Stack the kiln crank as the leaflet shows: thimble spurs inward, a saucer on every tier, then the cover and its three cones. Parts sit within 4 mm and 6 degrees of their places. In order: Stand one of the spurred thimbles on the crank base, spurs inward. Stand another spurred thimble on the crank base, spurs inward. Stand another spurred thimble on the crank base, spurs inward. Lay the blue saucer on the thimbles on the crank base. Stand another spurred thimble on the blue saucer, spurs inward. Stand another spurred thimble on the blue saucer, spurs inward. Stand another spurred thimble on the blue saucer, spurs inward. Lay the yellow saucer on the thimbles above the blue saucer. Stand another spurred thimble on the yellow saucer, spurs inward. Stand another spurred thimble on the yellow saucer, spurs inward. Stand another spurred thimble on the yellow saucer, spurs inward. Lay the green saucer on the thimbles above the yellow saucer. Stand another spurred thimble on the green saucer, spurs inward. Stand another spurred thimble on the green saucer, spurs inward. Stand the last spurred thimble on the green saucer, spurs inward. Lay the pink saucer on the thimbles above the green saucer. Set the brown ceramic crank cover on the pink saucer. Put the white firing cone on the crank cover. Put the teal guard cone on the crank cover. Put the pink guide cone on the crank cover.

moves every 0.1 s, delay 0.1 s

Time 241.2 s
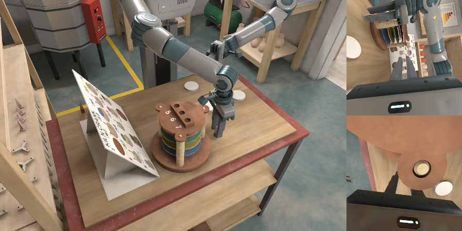C545 R543696422500600500469500595035e474607469 L524659475437506423496400495014e634626569

R499506501500500500465
R499503501
hold
hold
R499492502
R498482501
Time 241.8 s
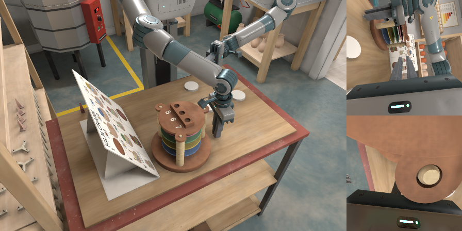C545 R543698422500600500469500595013e475608469 L524659475437506423496400495014e634626569

R497466500500502500500
R496453499500503500500
R493442499500505500500
R491435498500507500500
R490432498501508500500
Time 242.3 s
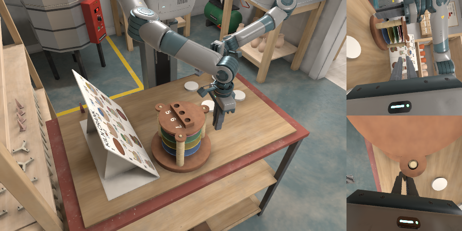C545 R541680421500600500474501596013e470597467 L524659475437506423496400495014e634626569

R489430497501508500500
R489430497501508500500
R489429497500508501500
R488430497500509501500
R487432496500509501500
